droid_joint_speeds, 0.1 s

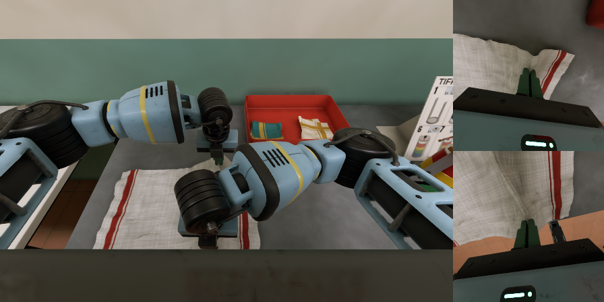R joints 92 5 -91 121 -107 98 116, 264 32 102, 0 -2 -100, -2 -100 2, 3. L joints 101 16 -91 91 -100 86 -106, 480 24 103, 1 -1 -100, -3 -100 1, 2. Torso joints 453. Base. Head 0 52. Camera 161 0 561, 62 0 -79, 0 -100 0

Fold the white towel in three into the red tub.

[0.51, -0.05, 0.10, -0.01, 0.54, -0.05, -0.06, 0.95, 0.15, 0.18, 0.23, 0.08, 0.24, 0.08, -0.01, 1.00, -0.006, 0.000, 0.000, 0.00, 0.00, 0.00]
